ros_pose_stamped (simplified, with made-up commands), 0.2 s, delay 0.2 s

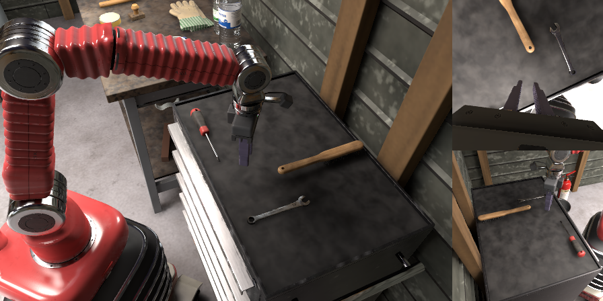R 333 -413 72, 1 -1 -100, -99 -14 -1, 30. Camera -273 -611 806, 61 26 -75, 38 -92 0
pose: {position: {x: 0.3331, y: -0.4129, z: 0.0725}, orientation: {x: -0.756, y: 0.655, z: -0.005, w: 0.001}}
gripper: {position: 0.0298}

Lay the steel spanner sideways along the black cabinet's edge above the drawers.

pose: {position: {x: 0.2859, y: -0.4867, z: 0.0683}, orientation: {x: -0.850, y: 0.527, z: -0.001, w: 0.001}}
